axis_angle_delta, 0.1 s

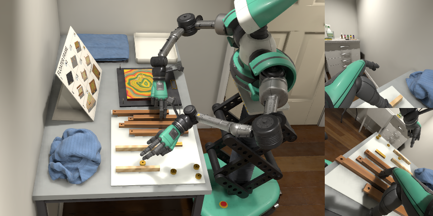R 437 -13 48, -1 0 -100, 4 100 0, 96, tips 15 -12 123, 24 105 124, 6 106 125, -10 41 66, -22 39 59. L 550 354 152, 74 -1 -67, -28 -91 -30, 96, tips 15 12 123, 24 -106 124, 6 -106 126, -10 -40 67, -21 -39 59. Base. Camera 721 1500 1300, -14 -76 -63, -99 13 7

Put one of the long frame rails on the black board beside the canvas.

right position: 0.0 0.0 -0.6; gripper: 9.5; thumb: 0.0 0.0 0.0; index: 0.0 0.0 0.0; middle: 0.0 0.0 0.0; ring: 0.0 0.0 0.0; little: 0.0 0.0 0.0
left gripper: 9.6; thumb: 0.0 0.0 0.0; index: 0.0 0.0 0.0; middle: 0.0 0.0 0.0; ring: 0.0 0.0 0.0; little: 0.0 0.0 0.1
base: 0.0 0.0 0.0
